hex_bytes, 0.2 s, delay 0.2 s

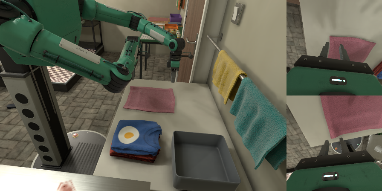R -54 490 956, -2 100 -9, -11 -9 -99, 36. L 194 488 933, 0 100 -9, -10 -9 -99, 36. Base. Camera 571, 1 55 84, 100 -3 0

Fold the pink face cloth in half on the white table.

7E77EC87E800800800AB27E77EC880800800800AD3800800800
